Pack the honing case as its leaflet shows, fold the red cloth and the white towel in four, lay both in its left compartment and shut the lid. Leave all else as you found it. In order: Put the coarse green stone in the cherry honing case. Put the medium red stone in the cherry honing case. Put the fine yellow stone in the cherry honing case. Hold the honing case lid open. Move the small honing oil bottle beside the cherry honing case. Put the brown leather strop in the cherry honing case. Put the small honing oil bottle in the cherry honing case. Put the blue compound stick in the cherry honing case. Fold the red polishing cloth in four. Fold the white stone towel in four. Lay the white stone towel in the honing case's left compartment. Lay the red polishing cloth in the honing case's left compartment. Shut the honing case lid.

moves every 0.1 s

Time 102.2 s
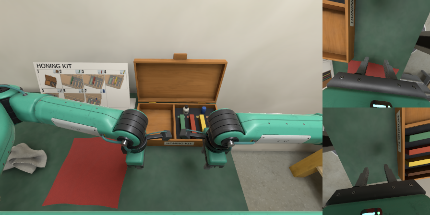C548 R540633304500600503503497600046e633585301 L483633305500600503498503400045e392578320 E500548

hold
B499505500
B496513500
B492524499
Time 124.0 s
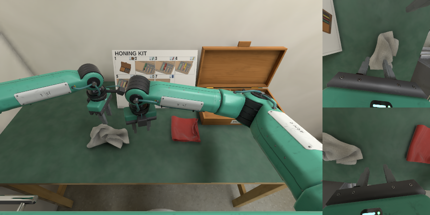C548 R478633335495600499596506526042e573591327 L438633351500600494492494400040e364568299 E500548

R450503498500503502500 L449503498498478501500
R461501498500502502500 L460503499498482501500
R476500499 L474501499499488501497
R490500500500501501500 L489499500499494501497
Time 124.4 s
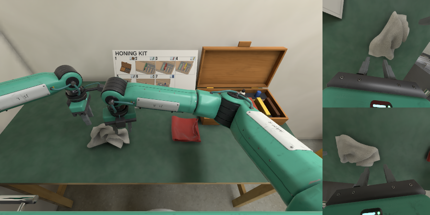C548 R461635334493600498597507524042e558591328 L421635351502600491519491402037e357568289 E500548

hold
R501499499
L501499499
hold
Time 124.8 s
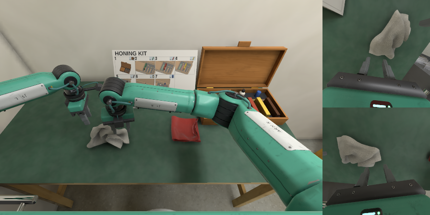C548 R460635335492600498597508523042e556591327 L420635351501600491520491402037e356568289 E500548

hold
hold
hold
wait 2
R503499499 L502499499
